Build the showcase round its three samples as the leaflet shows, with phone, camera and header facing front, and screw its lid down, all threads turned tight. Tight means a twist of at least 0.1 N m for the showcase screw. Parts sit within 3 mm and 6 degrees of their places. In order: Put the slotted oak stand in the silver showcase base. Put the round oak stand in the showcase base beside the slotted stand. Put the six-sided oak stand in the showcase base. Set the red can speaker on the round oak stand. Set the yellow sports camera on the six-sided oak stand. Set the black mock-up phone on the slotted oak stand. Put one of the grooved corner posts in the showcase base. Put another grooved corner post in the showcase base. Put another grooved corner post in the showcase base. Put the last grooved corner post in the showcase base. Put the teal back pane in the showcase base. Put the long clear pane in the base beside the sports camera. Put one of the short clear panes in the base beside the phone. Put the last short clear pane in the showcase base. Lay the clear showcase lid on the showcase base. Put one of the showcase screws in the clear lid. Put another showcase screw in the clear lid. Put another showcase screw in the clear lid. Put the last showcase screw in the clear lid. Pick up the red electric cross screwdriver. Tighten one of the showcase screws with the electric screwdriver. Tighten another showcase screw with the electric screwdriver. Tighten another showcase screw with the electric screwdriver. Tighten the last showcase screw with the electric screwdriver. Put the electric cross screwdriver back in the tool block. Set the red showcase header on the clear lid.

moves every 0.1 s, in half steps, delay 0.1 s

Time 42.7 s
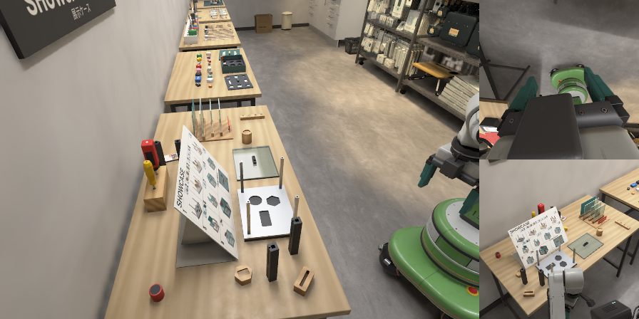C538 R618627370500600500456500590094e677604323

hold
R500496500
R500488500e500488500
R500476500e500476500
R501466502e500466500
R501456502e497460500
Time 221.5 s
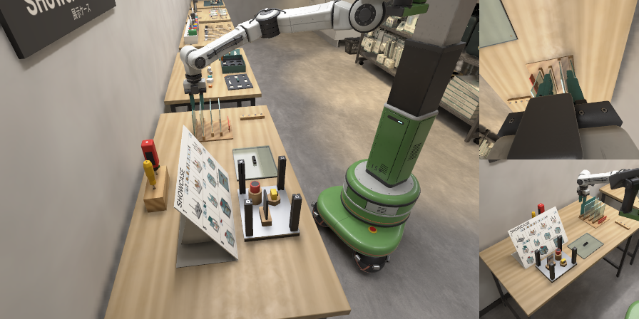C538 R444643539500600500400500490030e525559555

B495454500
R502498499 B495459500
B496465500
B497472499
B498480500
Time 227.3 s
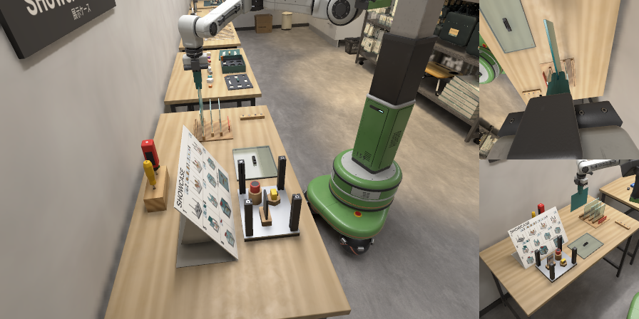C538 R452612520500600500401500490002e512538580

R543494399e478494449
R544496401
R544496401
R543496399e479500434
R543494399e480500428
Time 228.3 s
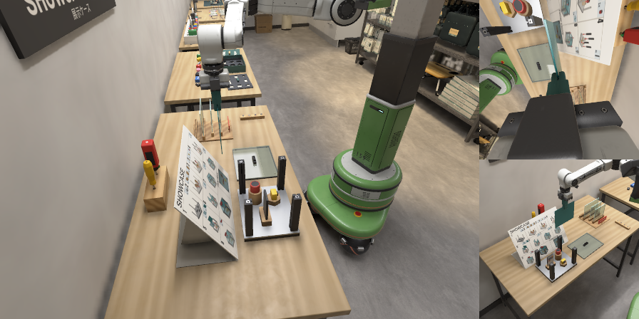C538 R475611466501600500401501490002e503538546

R543494399e501500413
R544494401e505502412
R544496401e510506411
R543496399e515508405
R543496402e520504409
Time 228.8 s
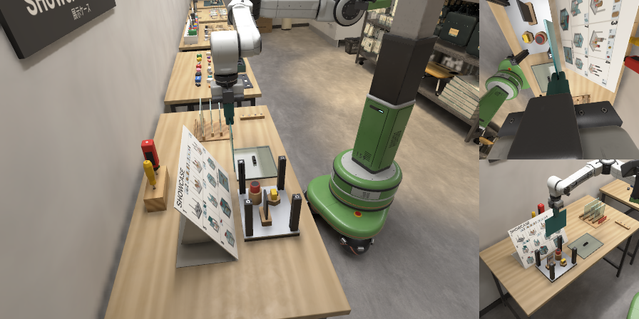C538 R487610439501600500401501490002e503539523

R538502416
R529510434
R516522461
R507528483
R502520496
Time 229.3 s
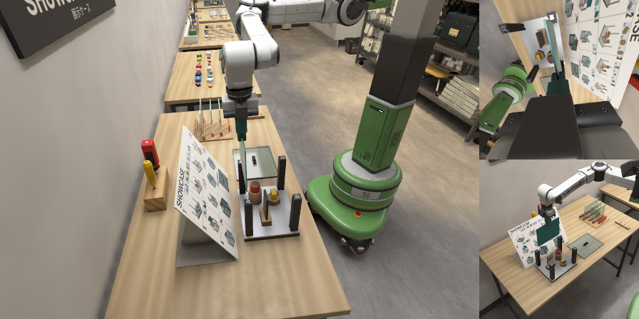C538 R495612419501600500401501490002e508542504

R502510499
hold
hold
hold
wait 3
R500498503
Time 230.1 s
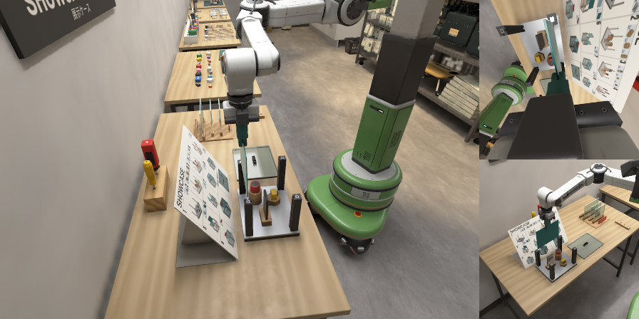C538 R496615419501600500401501490002e508544503

hold
hold
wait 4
R502502499
R503504498501500502500
R505508496
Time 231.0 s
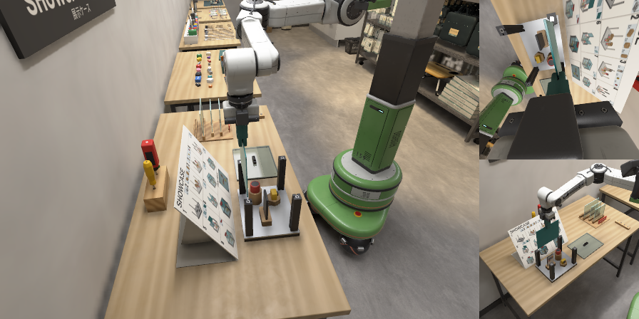C538 R496616419501600500401501490002e508544503

R504508499
R501510502
R500510500
R500510500
R500510500e499496498
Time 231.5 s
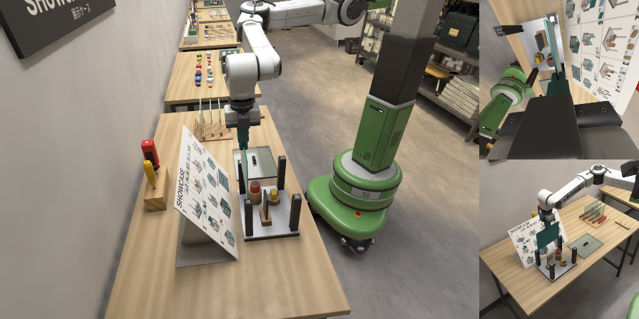C538 R496618418500600500401500490002e508546502

R501508502e498498497
hold
hold
hold
R500518500
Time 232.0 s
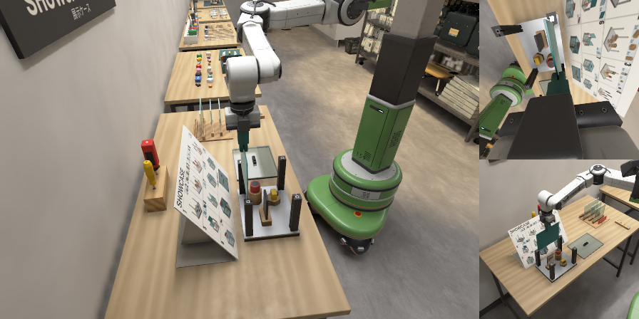C538 R496620418500600500401500490002e509546502

R500540500
R500554500
R501554502
R503556500e505528494
R502558499e507528490
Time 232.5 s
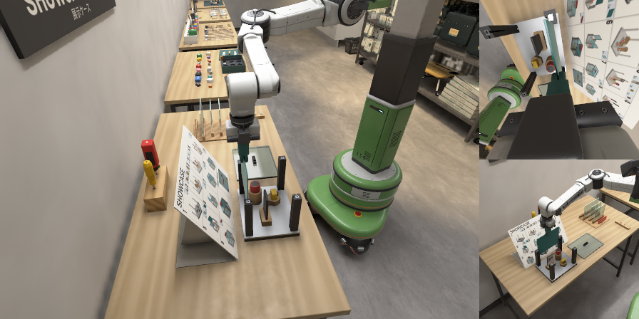C538 R496632418500600500401500490002e509552501

R502558499e509532491
R501558502e509534491
R501556502
R501554502
R501548502
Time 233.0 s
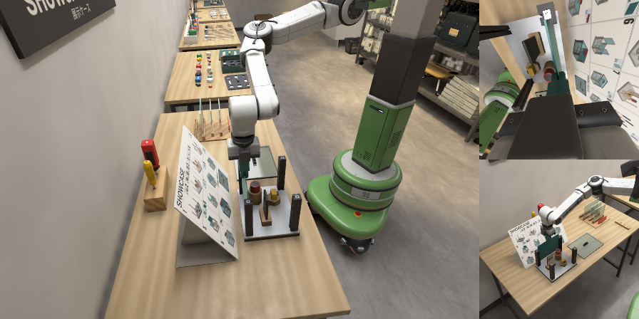C538 R496647418500600500401500490002e511561499

R503538500
R502526499
R502516499
hold
R501502502
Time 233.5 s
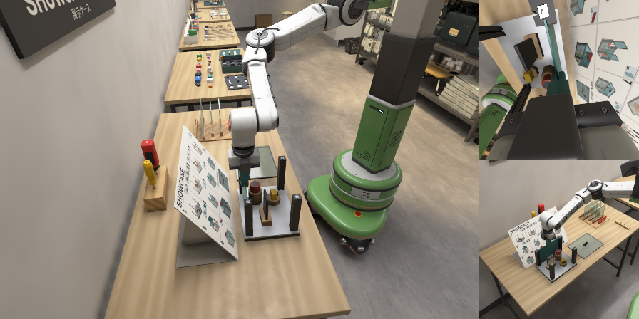C538 R496655418500600500401500490002e514567497

hold
hold
R500498500
hold
hold
hold
R500500500500500500513
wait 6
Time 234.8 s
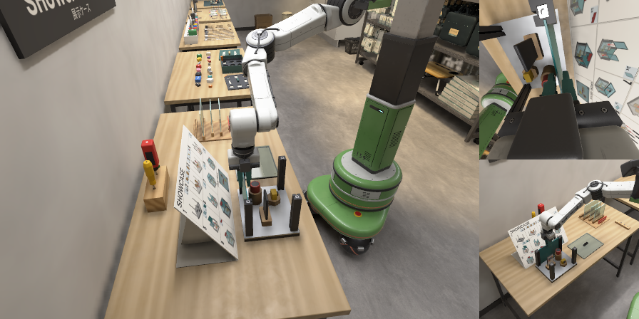C538 R496655418500600500401500490015e514567497

hold
R501474502
R501450502500500500516
R499438506
R498444514e483462517
R487460534
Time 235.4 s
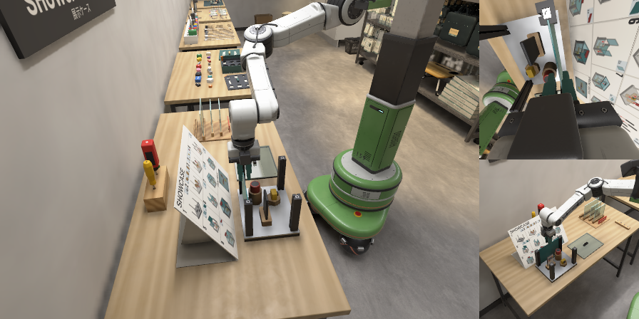C538 R496647419500600500401500490016e512563500

R479484560
R471500586
R465502602e472492594
R463504609e477488601
R463504609e483492596
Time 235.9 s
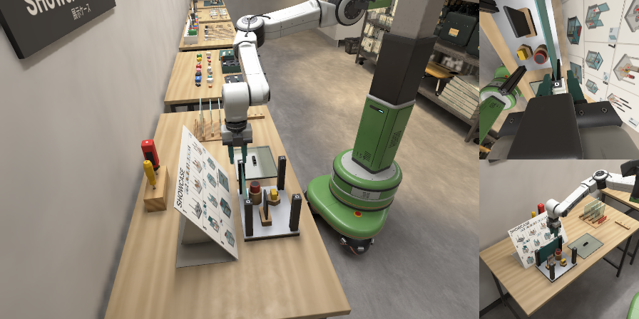C538 R490642436500600500401500490031e505558517

R462504607e489492594
R460502608e494492591
R463504609e500492592
R463504609e505492588
R462504607e508492583
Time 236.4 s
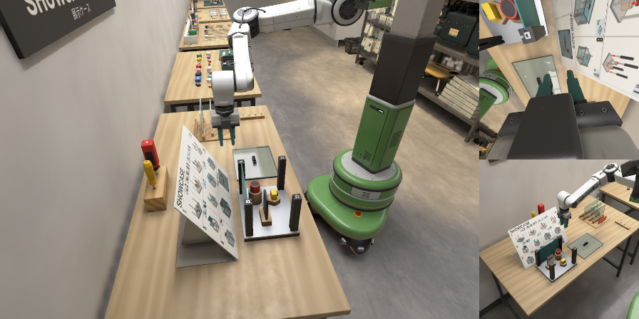C538 R480644465500600500401500490031e503556543

R462502607e513490582
R463502609e517492581
R463502609500502500500e518494573
R462504607e522490571
R462504607
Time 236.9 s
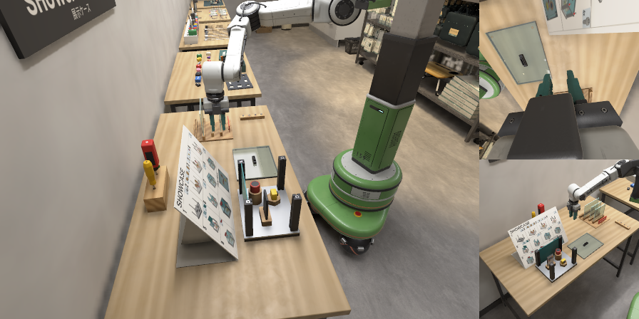C538 R470644494500600500400500490031e507554565

R463504609
R462502607
R462502607e524494550
R462502607e521492542
R461502610e520498538
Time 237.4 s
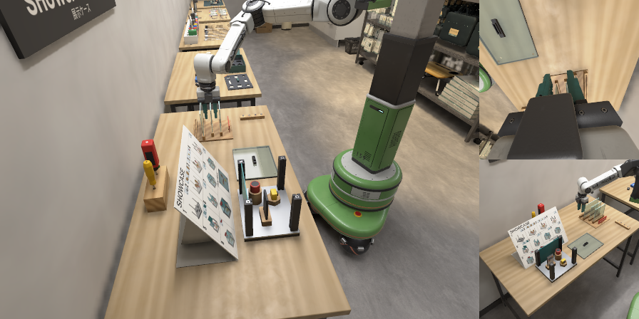C538 R460646522500600500400500491031e513553581

R463504609e519502533
R462502607e517500527
R463504606
R464502603
R466504596
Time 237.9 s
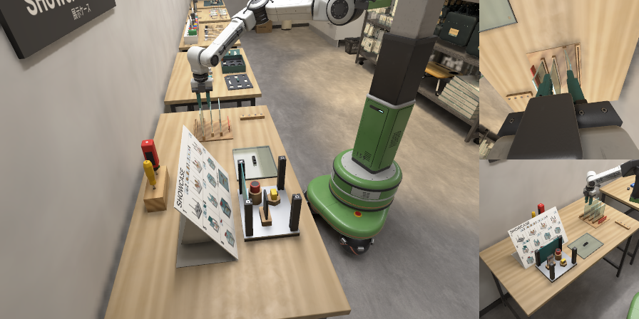C538 R449646551500600500400500490031e518553590

R472500574
R484502549e500502500
R492500526
R495498511
hold
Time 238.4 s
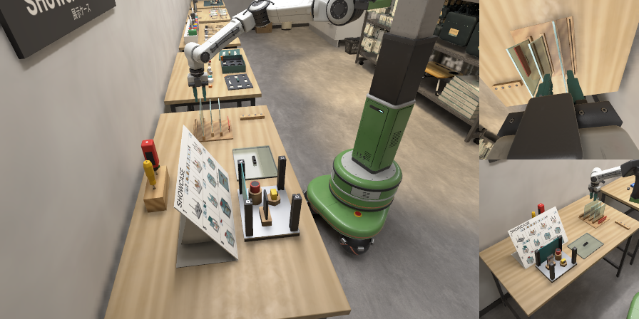C538 R443647569500600500400500490031e520555591

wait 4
R502500499
hold
hold
hold
R496514498
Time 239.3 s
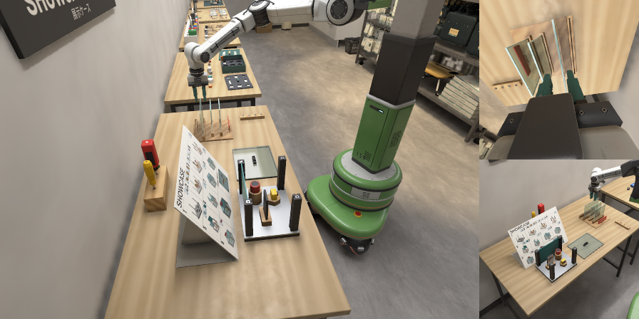C538 R443647569500600500400500491031e520555591

R493530497
R492540496
R495540496
R496536498
R497528500
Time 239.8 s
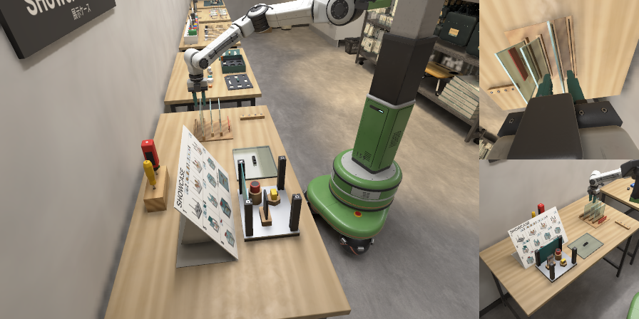C538 R442655568500600500400500491031e518561588

R500514500
hold
R501500502
R501500502500500500469
R500500500
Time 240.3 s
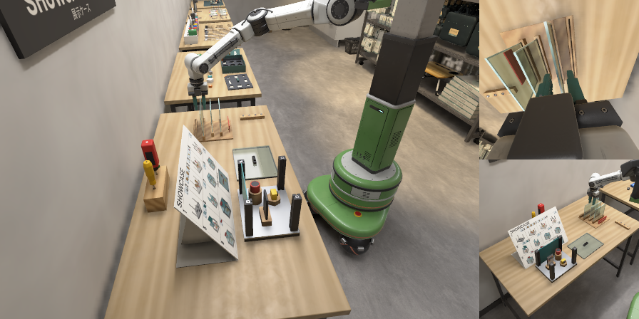C538 R442659568500600500400500491031e518564586

hold
hold
hold
hold
hold
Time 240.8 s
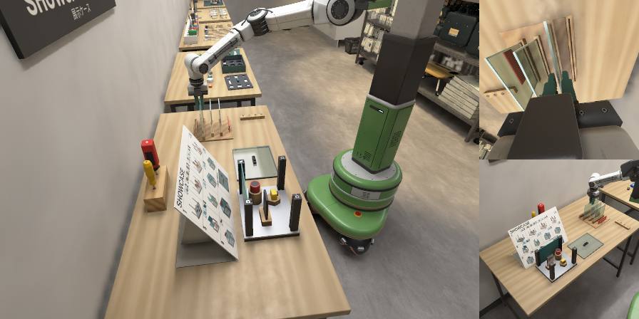C538 R442659568500600500400500491009e518564586

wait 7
R498498501
hold
hold
R497472500e501476509
R497444500e503458518
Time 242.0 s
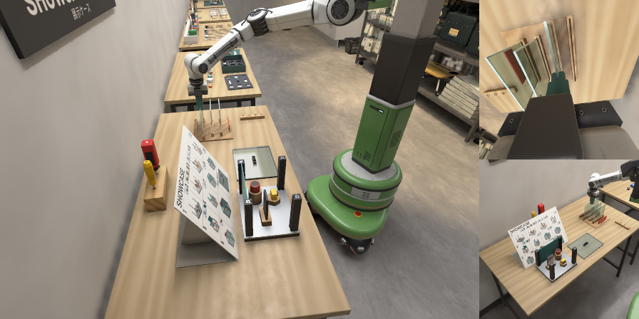C538 R442659568501600500400501490002e518564586

R500414500e506442525
R500396500e511434529
R503386500e510426525
R505386496e509430519
R511390482e515430517
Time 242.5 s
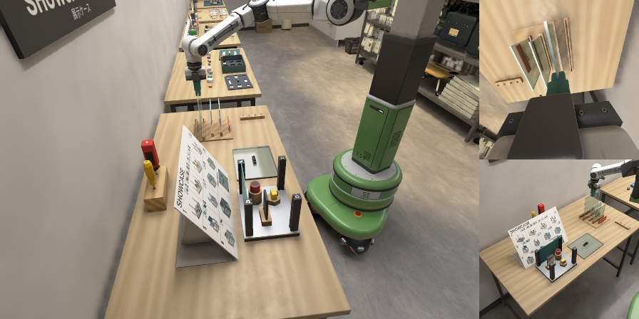C538 R442637568499600500400499491002e520549592

R523400464e515434514
R540424439e511444509
R551450421e512454506
R557476409e503468498
R561490404e496480491
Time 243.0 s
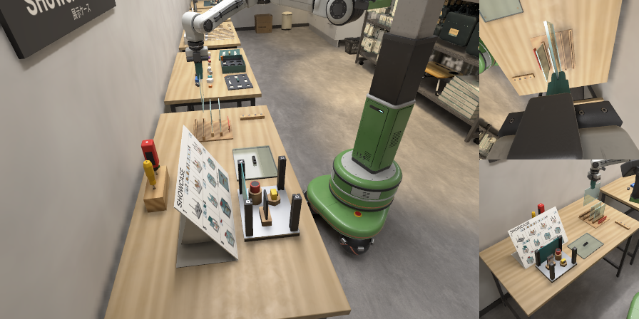C538 R449614556499600500400499491002e523533595

R563496403e492482486
R561496404e489484481
R561498404e484488475
R560498402e480492470
R560496402e477490462
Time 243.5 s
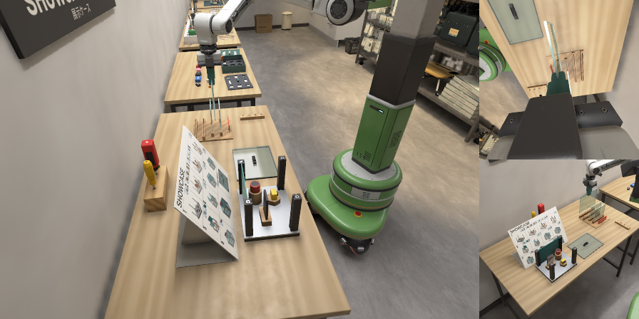C538 R465613530500600500400500491002e521528591

R561496404e475494459
R561496404e473496453
R561496404e471496447
R561496404e470498438
R561496404e470500435
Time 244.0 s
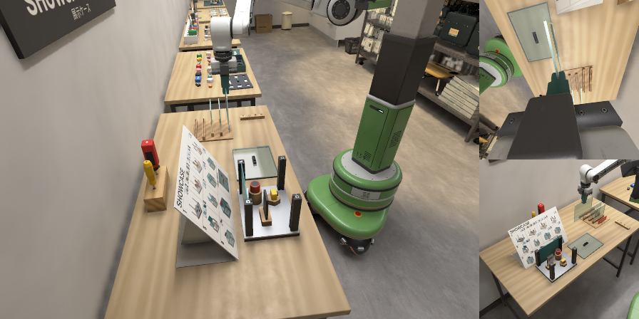C538 R481612504500600500400500491002e514526579

R561496404e471504430
R561496404e473504426
R561496404e476502419
R561496404e478504412
R560496402e482506407
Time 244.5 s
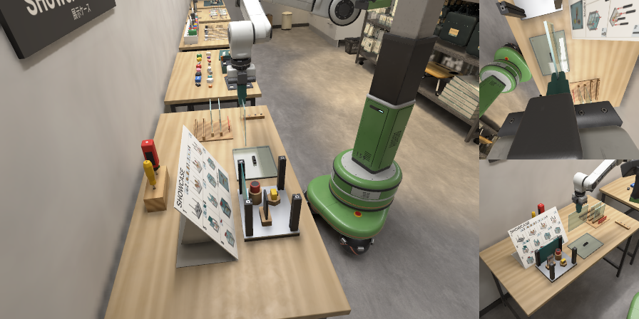C538 R498611478500600500400500491002e507526560

R560496402e486506406
R563496403e492504404
R561496404
R561496404
R561496404e509508397
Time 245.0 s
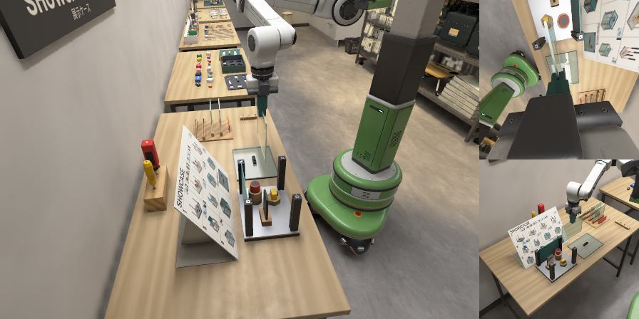C538 R514611452500600500400500490002e503528534

R561496404500500503500e516502397
R559496405e522506400
R553502417e522514415
R542510432e521516430
R525522460
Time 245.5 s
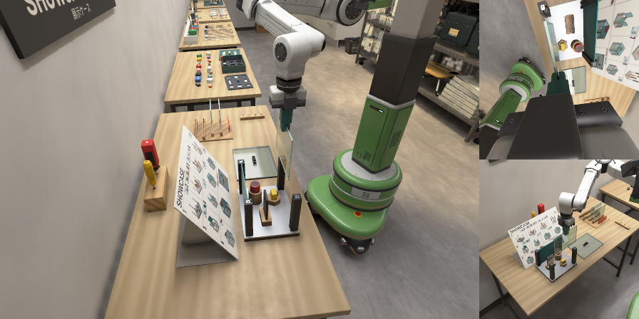C538 R529610427499600500400499491002e508530508

R511528482
R502522496
R502510499
R500502500
hold
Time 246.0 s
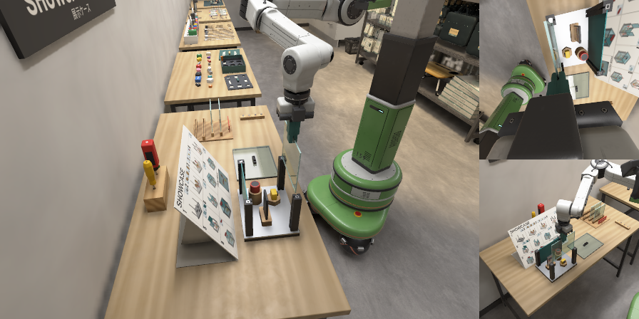C538 R533616422499600500400499491002e510535501

hold
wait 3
R503500500499498498500
R504504502
R504506502
R503508500
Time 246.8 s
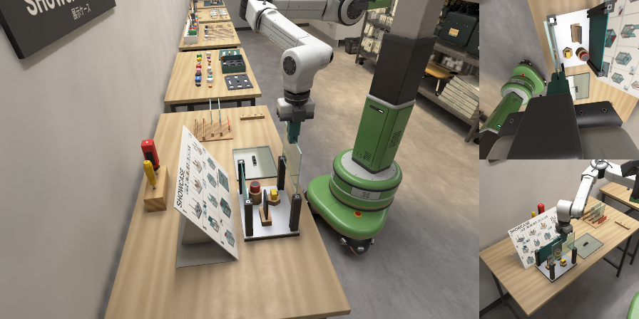C538 R533617422500600499401500490002e509535502

R502510499502500499500
R500510500
R500508500
R501508502
R501506502
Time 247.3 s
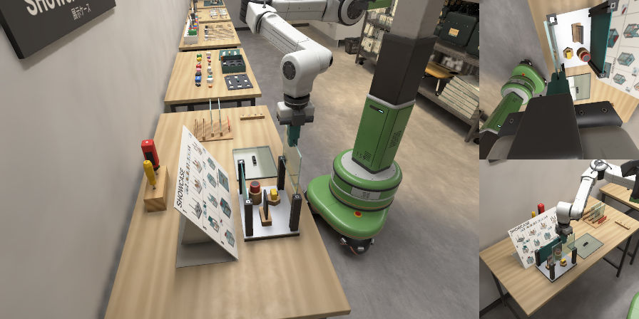C538 R533619422500600500401500490002e509537501

hold
hold
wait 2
R500518500
R500538500e501520494
R500552500e501530494
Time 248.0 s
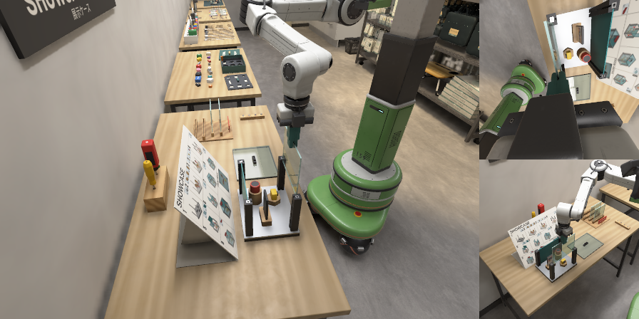C538 R533621422500600500401500490002e509539501

R500556500e501532494
R501558502
R500558500
R503558500e506534491
R502556499e505532494
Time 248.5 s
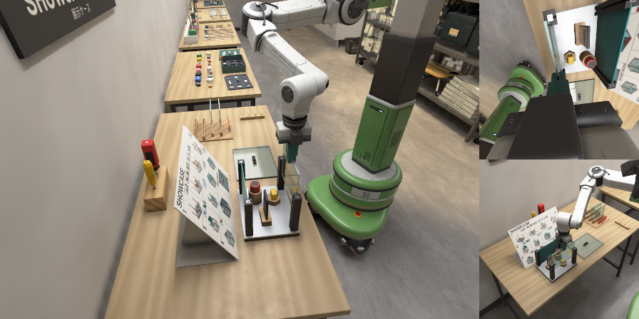C538 R533636422500600500401500490002e510548499

R500556500e505534496
R501556502e507536493
R500546500e507528493
R500536500e504524499
R500526500e502518503
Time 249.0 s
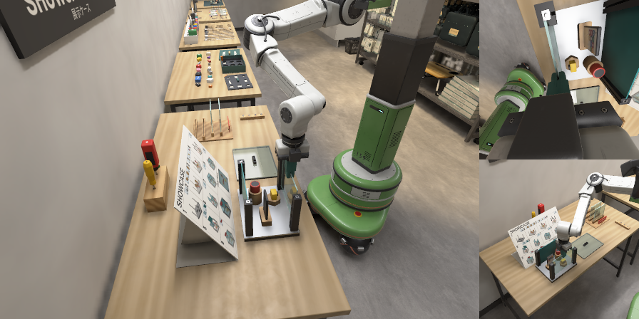C538 R533651422500600500401500490002e512557497

R501516502e503512498
R502508499e502504499
hold
hold
hold
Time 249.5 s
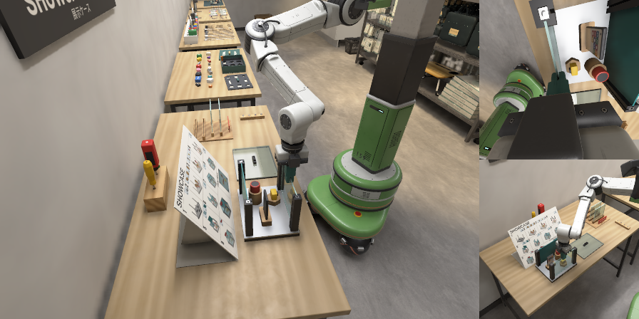C538 R533655422500600500401500490002e512560497

R500498500500500500500
hold
hold
hold
R500500500500500500513
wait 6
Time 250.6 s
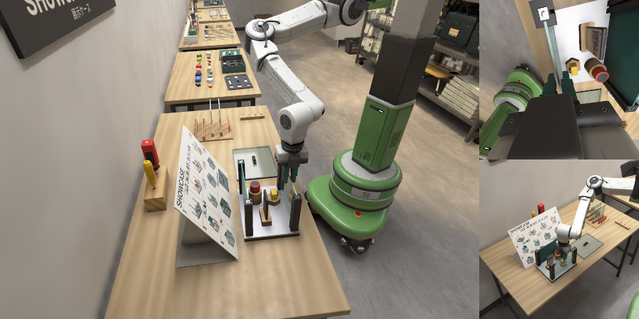C538 R533655422500600500401500490015e512560497

hold
R501476502
R501452502500500500516
R500438503
R497442510e489458513
R486460528
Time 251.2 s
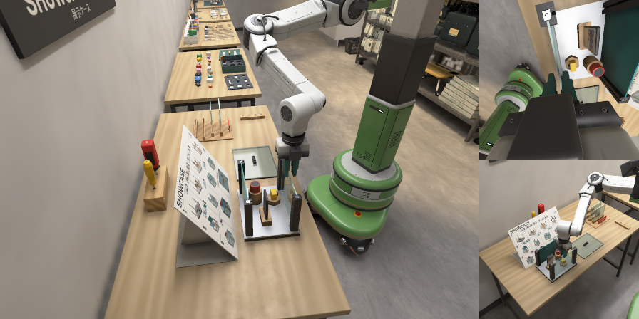C538 R533647422500600500401500490015e511555498

R478482551
R465498575
R457502591e472488587
R456504599e475482592
R456504599e481482596
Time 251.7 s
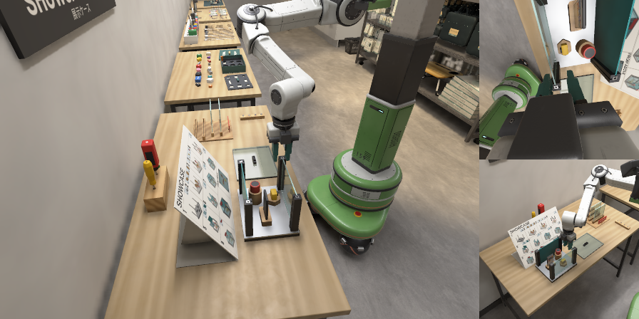C538 R526642437500600500401500490031e505549513

R454504600e485484595
R452504601e489484597
R454504600e498484596
R454502600e502480595
R454504600
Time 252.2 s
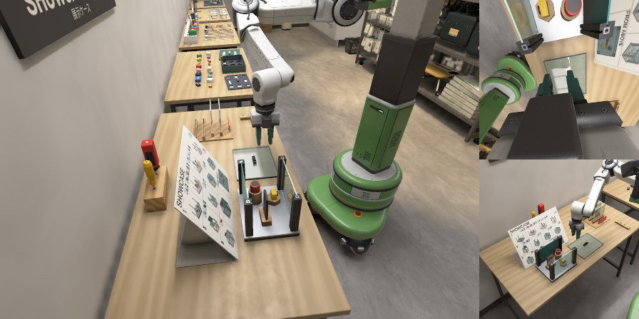C538 R514643464500600499401500490031e502545539

R456504599
R456504599
R453502598e521476584
R453502598e524474574
R454504600e527478572
